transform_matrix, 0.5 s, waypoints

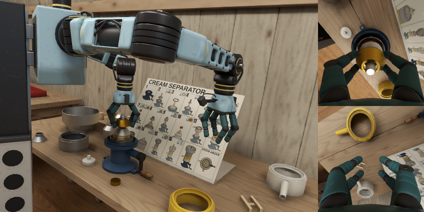R 451 -415 230, 0 1 -100, 0 100 1, 37, tips 19 -26 132, 19 27 131, -19 26 131, -19 -25 131. L 264 -90 183, 0 0 -100, 99 -12 0, 53, tips 19 34 131, 19 -35 131, -19 -35 131, -19 34 131. Base. Camera -76 -939 473, 49 84 -22, 87 -49 9
right matrix: -1.000 -0.003 0.000 0.451 -0.003 1.000 0.005 -0.415 0.000 0.005 -1.000 0.230; gripper: 0.037; thumb: 0.019 -0.026 0.132; index: 0.019 0.027 0.131; middle: -0.019 0.026 0.131; ring: -0.019 -0.025 0.131
left matrix: 0.119 0.993 0.001 0.264 0.993 -0.119 0.003 -0.090 0.003 0.001 -1.000 0.183; gripper: 0.053; thumb: 0.019 0.034 0.131; index: 0.019 -0.035 0.131; middle: -0.019 -0.035 0.131; ring: -0.019 0.034 0.131
base: 0.000 0.000 0.000

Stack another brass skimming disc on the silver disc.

right matrix: -1.000 -0.003 0.000 0.451 -0.003 1.000 0.006 -0.415 0.000 0.006 -1.000 0.230; index: 0.019 0.026 0.131; ring: -0.019 -0.026 0.131
left matrix: 0.119 0.993 0.003 0.264 0.993 -0.119 -0.001 -0.088 -0.001 0.003 -1.000 0.179; gripper: 0.039; thumb: 0.018 0.024 0.129; index: 0.019 -0.018 0.128; middle: -0.019 -0.018 0.128; ring: -0.019 0.018 0.128
